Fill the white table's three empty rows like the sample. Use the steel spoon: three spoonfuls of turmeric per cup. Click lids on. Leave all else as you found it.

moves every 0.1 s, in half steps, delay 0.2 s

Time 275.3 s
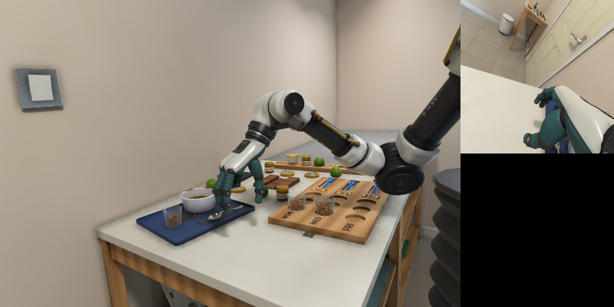C511 R498559403500600500412500453063t515507625i524586626m506585626r490541566l478539560e587548411

R410496547501506501500
R410496547501506501500
R411498546501506501500
R413500547501506501500
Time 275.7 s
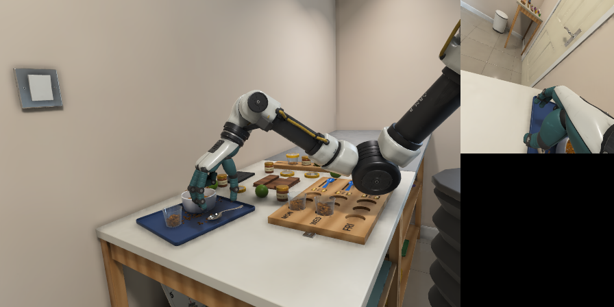C511 R482559412500600500410500456063t515507625i524586626m506585626r490541566l478539560e571545407

R413504547501506501500
R417508546501506501500
R432516535
R451522526
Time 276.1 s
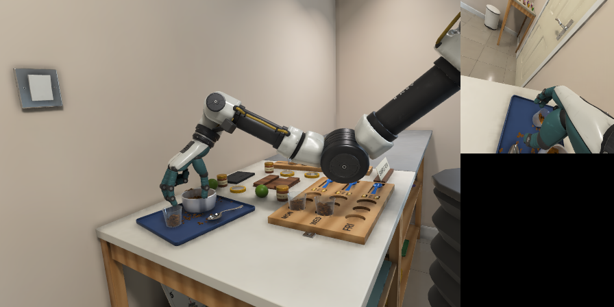C511 R463560422501600499409500459063t515507625i524586626m506585626r490541566l478539560e553535403

R475518512503502503500
hold
R501498499501502501500
hold
